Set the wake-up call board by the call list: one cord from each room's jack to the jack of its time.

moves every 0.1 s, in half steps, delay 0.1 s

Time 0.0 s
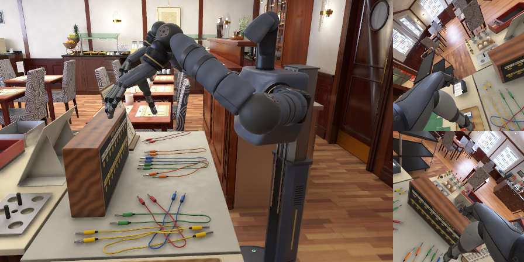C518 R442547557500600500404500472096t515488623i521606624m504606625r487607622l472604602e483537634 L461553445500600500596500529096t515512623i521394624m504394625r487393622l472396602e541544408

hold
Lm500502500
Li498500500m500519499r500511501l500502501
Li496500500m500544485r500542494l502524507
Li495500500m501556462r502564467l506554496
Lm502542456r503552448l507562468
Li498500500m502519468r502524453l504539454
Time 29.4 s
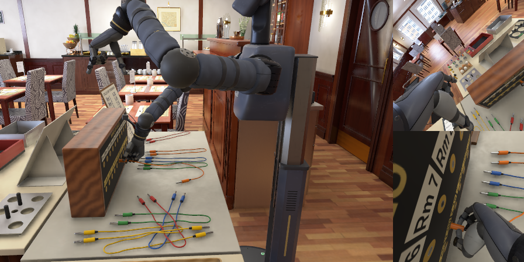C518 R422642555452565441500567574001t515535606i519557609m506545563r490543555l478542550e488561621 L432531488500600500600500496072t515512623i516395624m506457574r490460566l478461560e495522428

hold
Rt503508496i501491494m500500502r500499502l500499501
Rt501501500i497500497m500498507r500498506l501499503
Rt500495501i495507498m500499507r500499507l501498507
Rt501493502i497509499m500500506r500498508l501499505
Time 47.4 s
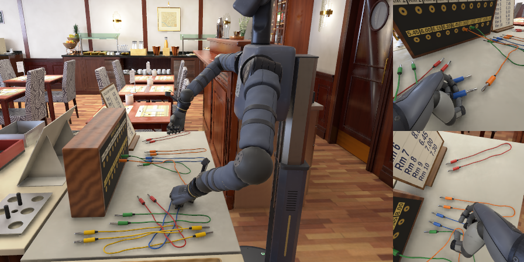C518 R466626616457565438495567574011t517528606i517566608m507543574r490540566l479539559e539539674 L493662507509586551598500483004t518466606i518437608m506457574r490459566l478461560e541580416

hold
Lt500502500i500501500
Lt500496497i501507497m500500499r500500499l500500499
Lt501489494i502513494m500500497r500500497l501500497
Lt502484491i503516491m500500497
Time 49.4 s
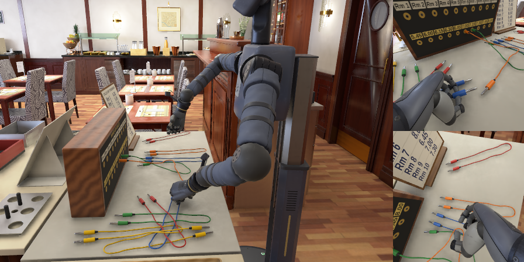C518 R466626616457565438495567574011t517528606i517566608m507543574r490540566l479539559e539539674 L493656507508586551599498486000t518462605i519440607m506455562r490458556l478458551e539577414

L489438511499474490500r500499499e486490497
L479456521500468489500t501490495i502510495
L470472526502468487500t501488494i502512494r500499500
L469484528502468484500t501487493i502513493
L466490531502466484500t502488494i502512494
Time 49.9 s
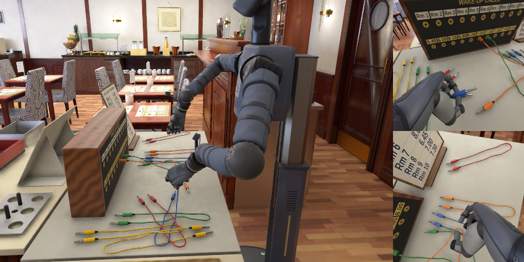C518 R466626616457565438495567574011t517528606i517566608m507543574r490540566l479539559e539539674 L487643512504585552598488513001t517463605i518440607m506455562r490457556l478458551e535576415

L467492532502466487500t501493496i501508496r500500499
L466494531503466489500t501493497i501507497
L466494531504466487500t501491496i502509496
L464494532504466487500t501493497i501507497e470534552
L464494532506466489500i501508496e470532552
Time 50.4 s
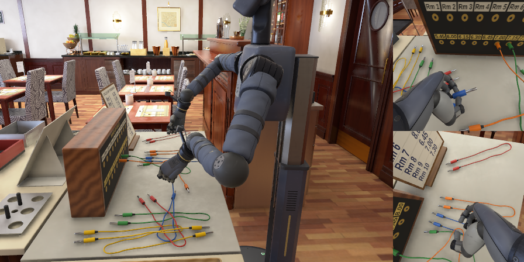C518 R466626616457565438495567574011t517528606i517566608m507543574r490540566l479539559e539539674 L478641520497583556586474543001t517463605i518440608m506455562r490457555l478458551e529588427

L466494531506466489500
L466494531509466489500
L466494531509466489500
L466494531507466490500
L466494531509466492500
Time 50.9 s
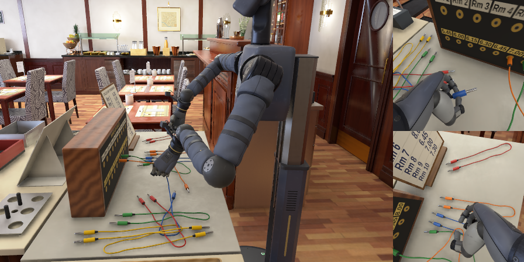C518 R466626616457565438495567574011t517528606i517566608m507543574r490540566l479539559e539539674 L467639529487580559564462566001t517463605i518440608m506455562r490457555l478458551e522597442

L466496531511466492500e481516555
L466494531511466492500
L464492532510466493500
L466494533511468494500
L466496531513466496500
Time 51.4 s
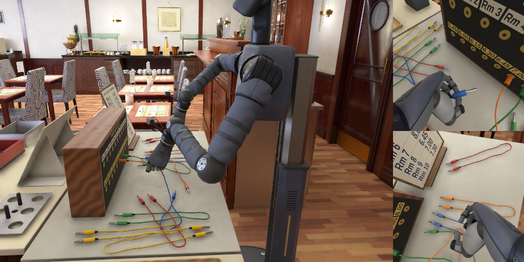C518 R466626616457565438495567574011t517528606i517566608m507543574r490540566l479539559e539539674 L458637537475576561539451578001t517463605i518440608m506455562r490457555l478458551e517602458

L464498529513466496500
L463500528513466496500
L459506523514466497500e488500548
L457512519513468499500
L459516515511472500500
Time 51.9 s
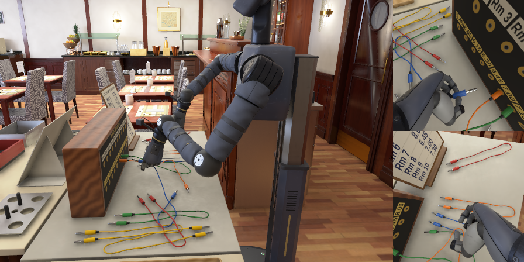C518 R466626616457565438495567574011t517528606i517566608m507543574r490540566l479539559e539539674 L445638545456568558509439578001t517463605i518440608m506455562r490457555l478458551e515604473

L462520509510476499500t501491496i502510495r500500501
L470520504508482500500t501489494i502511494
L477516500506486500500t502487493i503513493
L489510500t502489494i502512494
Lt502493497i501508496r500500499
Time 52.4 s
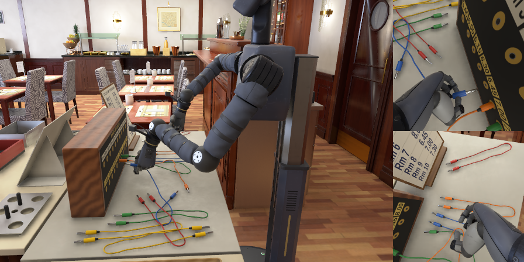C518 R466626616457565438495567574011t517528606i517566608m507543574r490540566l479539559e539539674 L437642547447565554494433574000t517463605i520440608m506455562r490457556l478458551e513604482

hold
hold
hold
hold
hold
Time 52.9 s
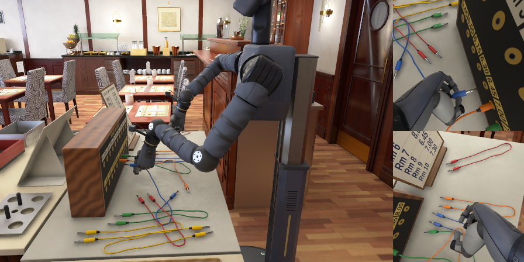C518 R466626616457565438495567574011t517528606i517566608m507543574r490540566l479539559e539539674 L436642547446565554494433574001t517463605i518440608m506455562r490457556l478458551e513604482

hold
hold
hold
hold
hold
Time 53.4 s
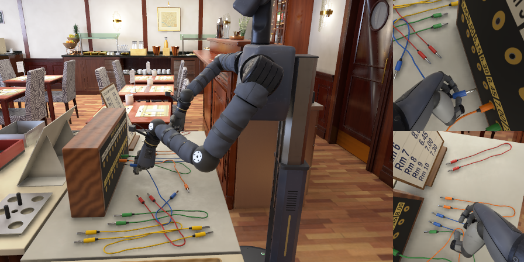C518 R466626616457565438495567574011t517528606i517566608m507543574r490540566l479539559e539539674 L436643547447565554494433574001t517463605i518440608m506455562r490457556l478458551e513604482

hold
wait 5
L492504497500500492500
L486508497500500483500
L489504500502500487500
hold
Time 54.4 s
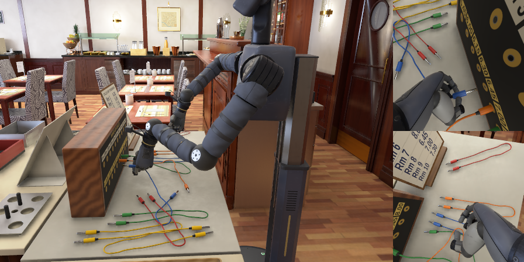C518 R466626616457565438495567574011t517528606i517566608m507543574r490540566l479539559e539539674 L435644547451568554490433574001t517463605i518440608m506455562r490457556l478458551e511603483

hold
hold
hold
hold
hold
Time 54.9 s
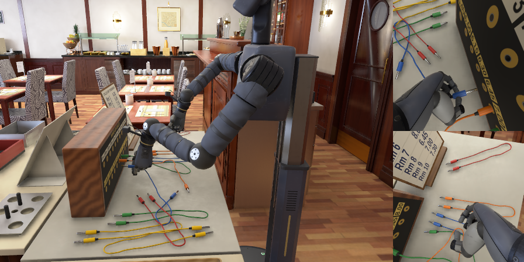C518 R466626616457565438495567574011t517528606i517566608m507543574r490540566l479539559e539539674 L435644547452568555489433574001t517463605i518440608m506455562r490457556l478458551e511602484

hold
hold
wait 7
L494500500
L487500501
L484498501
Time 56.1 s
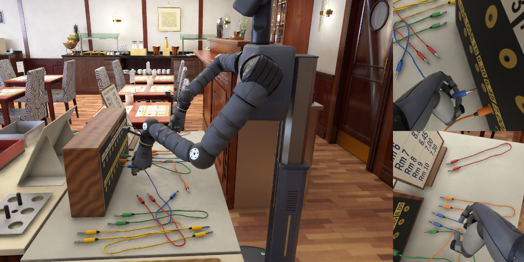C518 R466626616457565438495567574011t517528606i517566608m507543574r490540566l479539559e539539674 L434644547452568555489433574001t517463605i518440608m506455562r490457556l478458551e510602484

L484498498
L486498500
L486498500
L489496500
L490494498
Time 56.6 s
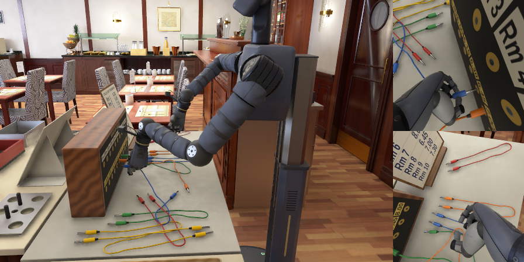C518 R466626616457565438495567574011t517528606i517566608m507543574r490540566l479539559e539539674 L430643547452568555489433574001t517463605i518440608m506455562r490457556l478458551e508600486

L490494498
L490494498e489492497
hold
L499498499
Lt501491496i502510495
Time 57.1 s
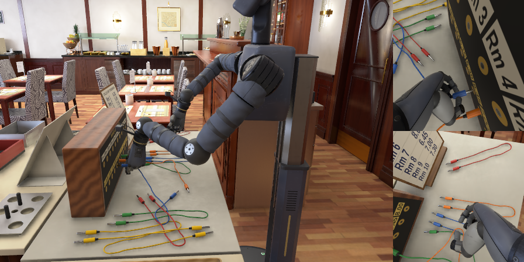C518 R466626616457565438495567574011t517528606i517566608m507543574r490540566l479539559e539539674 L428642546452569555489433574001t518463605i518440608m506455562r490457555l478458551e506599486

Lt501492497i502508496
hold
L497498500500492508500
L494496500498486516500t501491495i501510495
L490496501500490511500t502489494i502512494
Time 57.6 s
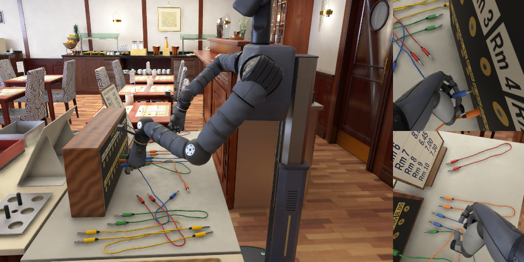C518 R466626616457565438495567574011t517528606i517566608m507543574r490540566l479539559e539539674 L427642546447567553488433573001t517463606i519440608m506455562r490457555l478458551e507599486

L484498501t502487492i502513492
L480494500t502486492i503515491
L482492498t503484491i503516490
L485494493499500501500i504517490
L483496488
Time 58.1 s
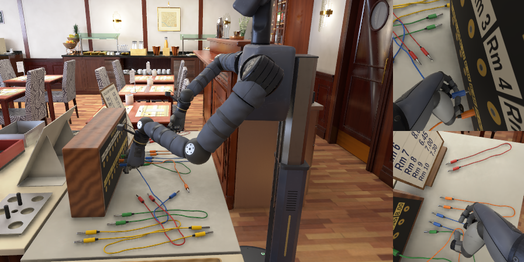C518 R466626616457565438495567574011t517528606i517566608m507543574r490540566l479539559e539539674 L425641546444565551488433573000t516462605i518440607m506455562r490457555l478458551e506599487

L480502488
L477506491
L477506497
L476506501
L475502502
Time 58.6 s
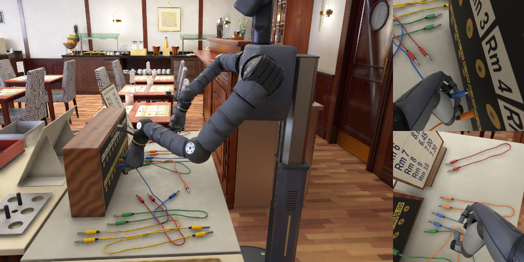C518 R467626616457565438495567574011t517528606i517566608m507543574r490540566l479539559e539539674 L424642546444565551488433573000t515462604i518440607m506455562r490457555l478458551e506599487

L472498505
L470496504
L477492503
L483494500
L486496497
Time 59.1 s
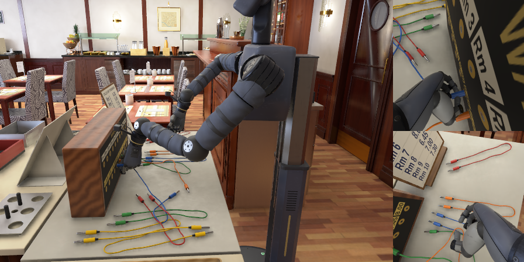C518 R466626616457565438495567574011t517528606i517566608m507543574r490540566l479539559e539539674 L421642546444565550488433573000t515462604i518440607m506455562r490457555l478458551e504597489

L494498497
L507498499
hold
L506498500
Lt503485491i503515491
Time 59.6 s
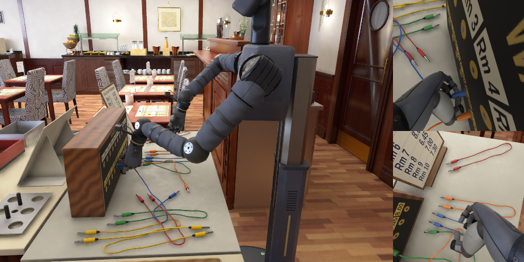C518 R466626616457565438495567574011t517528606i517566608m507543574r490540566l479539559e539539674 L422642546443565551489433573000t517462605i518440607m506455562r490457555l478458551e505598488

Lt503488493i503513493
Lt503486492i503514492
Lt502485491i501515491
Lt501490494i499511493m500501503r500501502l500501501
Lt500501500i498502498m500501506r500501504l501502506
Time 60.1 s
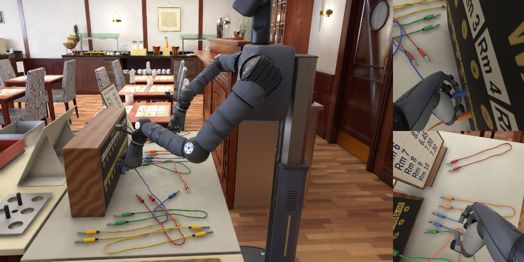C518 R466626616457565438495567574011t517528606i517566608m507543574r490540566l479539559e539539674 L422642546444565551489433573000t518463605i520440608m506455562r490457555l478458551e506598488

Lt500508501i498496499m500501510r500502508l501502505
Lt500509502i499494500m500499507r500501506l501501507
Lt500509502i499495500m500500506r500501505
Lt500504500i499497500m500501504r500500504
Lt500501499i499499500r500500505
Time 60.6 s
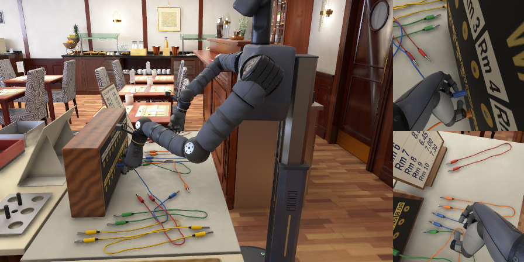C518 R466626616457565438495567574011t517528606i517566608m507543574r490540566l479539559e539539674 L423641546443565551489433573013t517472607i518434608m506456572r490460564l479461559e506598488

Lt500499499i500501500r499500505
Lm500500502r499500504
L501502499
L514494495
L530482488499502501500m499499501e512510472
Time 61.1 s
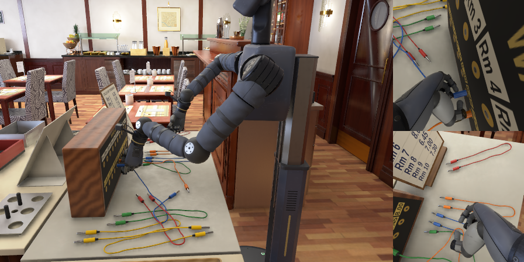C518 R466626616457565438495567574011t517528606i517566608m507543574r490540566l479539559e539539674 L423641546443565551489433573011t517472606i517434608m506457575r490460569l479460559e506599488

L547468479497506500500m500499500e516512459
L560462475493510498500m500500499r501500499e522514456
L561466465489518500500m500500499r501500498e520512449
L556478457483526500500e516506439
L542494451480530500500r500500498
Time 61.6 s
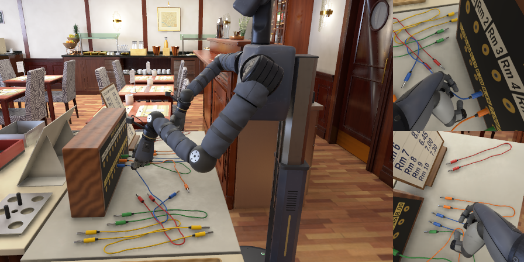C518 R466626616457565437495567574011t517528606i517566608m507543574r490540566l479539559e539539674 L438633539449568552497438579011t517472606i517435608m506457574r490460568l479460559e511602477

L526506449479532501500
L520510449479532504500
L518512449480530505500
L518512449480530505500
L518512449480532505500e511480434
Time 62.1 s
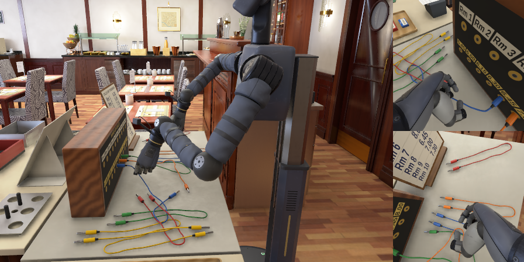C518 R466626616457565437495567574011t517528606i517566608m507543574r490540566l479539559e539539674 L445635525462577551523455586011t517472606i517435608m506456574r490460567l479460559e514601460

L518514449482532507500e512478432
L516514451483530508500e518478435
L519512451483530511500
L518512449484530513500
L516512451484530513500
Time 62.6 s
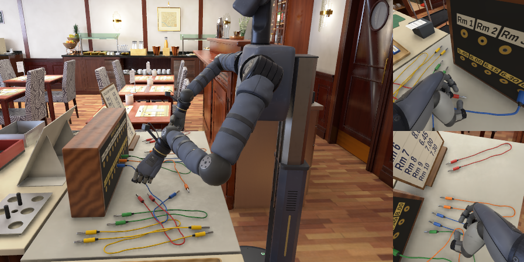C518 R466626616457565438495567574011t517528606i517566608m507543574r490540566l479539559e539539674 L450638512470583547549472582011t517472606i517435608m506456574r490460567l479460559e519595442

L516514451484530513500
L515518455486530514500
L513524462488530514500
L509530475490526513500
L502534484491522511500e512488483
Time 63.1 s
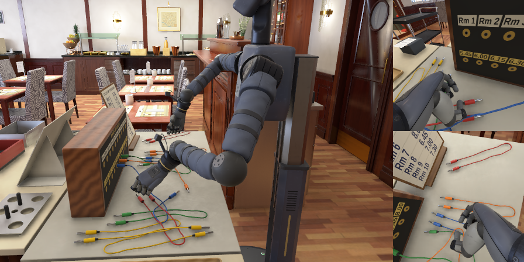C518 R466626616457565438495567574011t517528606i517566608m507543574r490540566l479539559e539539674 L455644498472586543576492565011t517472606i517435608m506456574r490460567l479460559e528587427

L499536496493518510500e506496494
L497530500496512507500
L500518503499506504500
hold
L500500500
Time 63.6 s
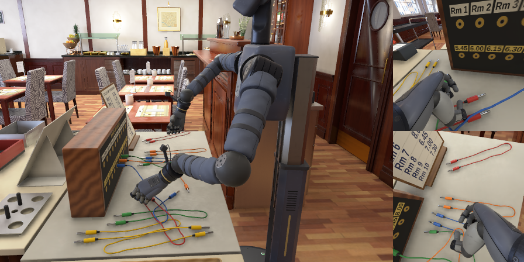C518 R466626616457565438495567574011t517528606i517566608m507543574r490540566l479539559e539539674 L455652498472586543583500555011t517472606i517435608m506456574r490460567l479460559e530587425

hold
L499500501
L490504513
L481508524
L477514528
L477520528
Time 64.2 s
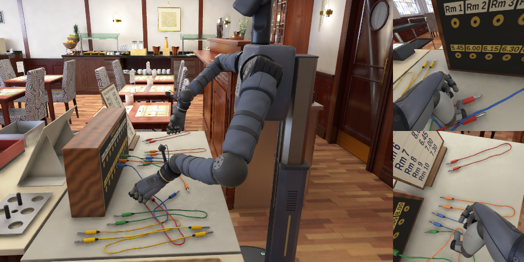C518 R466626616457565438495567574011t517528606i517566608m507543574r490540566l479539559e539539674 L452653500471586543583500555011t517472606i517435608m506456574r490460567l479460559e528589428

L487526518
L496530507
L501528501
L501524499e497504506
L501520499
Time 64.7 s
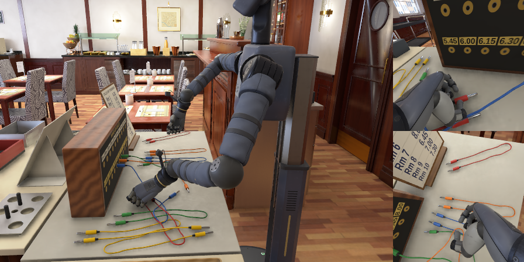C518 R466626616457565438495567574011t517528606i517566608m507543574r490540566l479539559e539539674 L449660504471586543583500556011t518472606i517435608m506456574r490460567l479460559e526593434

L503522500
hold
L503518503t497501501
Lt496502501
L504512504499500501500t495503501
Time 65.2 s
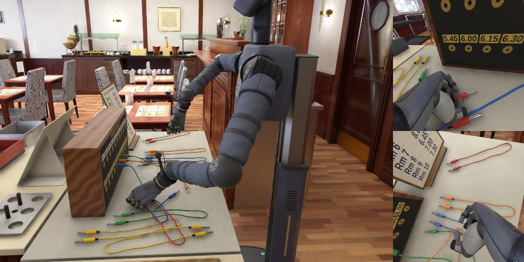C518 R466626616457565438495567574011t517528606i517566608m507543574r490540566l479539559e539539674 L449662504473586543583499555010t519470606i518435607m506456574r490460567l479460559e526593434

hold
Lt498502501
L503504500t499498501i500503501
Lt500497501i500504501
Li500505500
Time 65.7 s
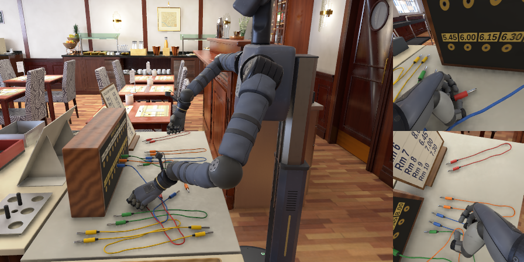C518 R466626616457565438495567574011t517528606i517566608m507543574r490540566l479539559e539539674 L449662504472586543583500555009t517470606i518436608m506457574r490460567l479460559e526594435

Lt501497500i501505500
Lt500497500i501505500
Li501505500
Lt500501500i500501500
Lt500494497i501507496m500500498r500500498l500500499
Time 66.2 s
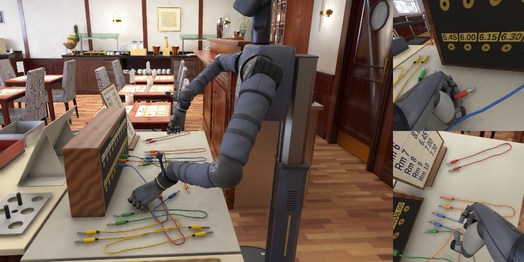C518 R466626616457565438495567574011t517528606i517566608m507543574r490540566l479539559e539539674 L449662504472586543583500555004t518467607i519441608m506457574r490460567l479460559e526594435

Lt501486493i502514492m500500497r500500497l500500497
Lt502481490i504517489m500500497
Li502517490m500500497r500500497
Lm500500497r500500497l501499498
Lm500500497r500500497l501499498
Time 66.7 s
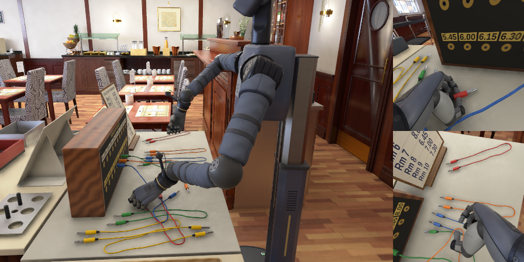C518 R466626616457565438495567574011t517528606i517566608m507543574r490540566l479539559e539539674 L449662505472586543583500555001t517465605i519443607m506456570r490460563l479460556e526594435

Li503517489m500500497r500500497l501499498
Lt502483490m500500497r500500497l500500498
hold
L499500499m500500497r500499497l500500498
L500484497
L499462499501498499500
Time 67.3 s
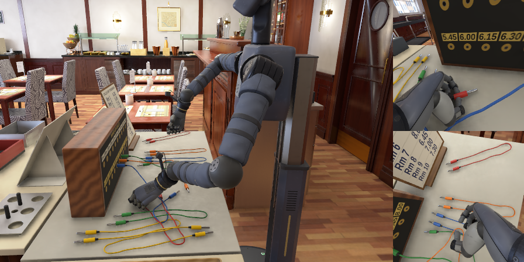C518 R466626616457565438495567574011t517528606i517566608m507543574r490540566l479539559e539539674 L449662505472586543583500555001t517465605i519443608m506456566r491460559l479459553e526594435

L500440500503494497500t502486493i502514492m500499498r499499498l500499499
L501428501503490494500t501491496i501510495l500499498
L500432511507482490500e479488501
L497446523512474486500t502489495i502512494r500498499
L497466531513472485500t503487493i503513492
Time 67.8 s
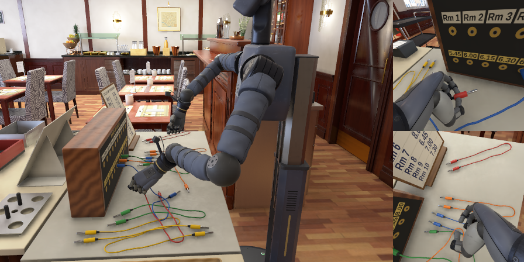C518 R466626616457565438495567574011t517528606i517566608m507543574r490540566l479539559e539539674 L449645506472585544576492564001t516465606i518443608m506455563r490458556l478458550e524590432

L497480534513472485500t503485492i503515491
L498488533514472486500t503486492i501514491
L498492533514472486500t502491496i502509495m500499499
L498492533516470487500t502492496
L497492534517470489500e487518544
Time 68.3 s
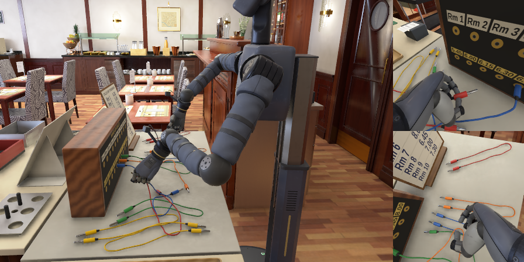C518 R466626616457565438495567574011t517528606i517566608m507543574r490540566l479539559e539539674 L449641514471583547556475579002t516465606i518443608m506455562r490457555l478458550e519596443

L498494535517472489500m500500501l500500501
L497490534519472490500
L498492533517472492500
L498492533518472493500
L498492533520470495500
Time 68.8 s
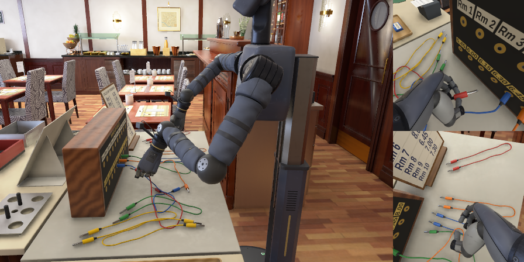C518 R466626616457565438495567574011t517528606i517566608m507543574r490540566l479539559e539539674 L448639524465578552530456585002t516466606i519443608m506455563r490457555l478458551e517601455

L497494531520470495500
L491498531518472496500
L484506527517474497500
L474516519516476499500e515516544
L469522511514480500500
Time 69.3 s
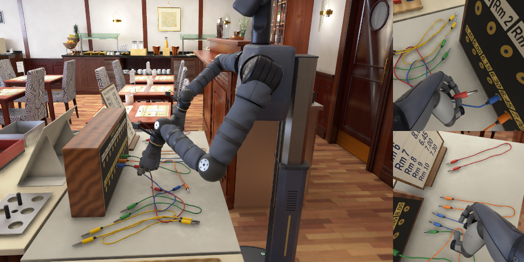C518 R466626616457565438495567574011t517528606i517566608m507543574r490540566l479539559e539539674 L444638533452569555503439579002t516466606i519443608m506455563r490457556l478458551e518605467

L470524507511484500500t502490496i502510495
L473522501507490502500t502488494i502512493
L483512500504494501500t502486493i502513492
Lt502490496i500510495
Lt503491496i500509495
